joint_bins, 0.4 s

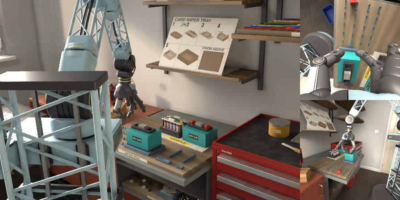R joints 1 38 -1 112 10 28 18, 680 -3 1022, 4 7 -100, 87 -49 0, 32, tips 0 -28 176, 30 113 167, 0 27 178, -30 113 166. Torso joints 668. Base. Camera -934 -416 1633, 94 16 -31, 16 -99 -4

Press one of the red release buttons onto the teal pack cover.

119 157 142 100 135 121 129 65 128 128 128 128 130 127 128 127 128 128 129 127 128 128 128 128
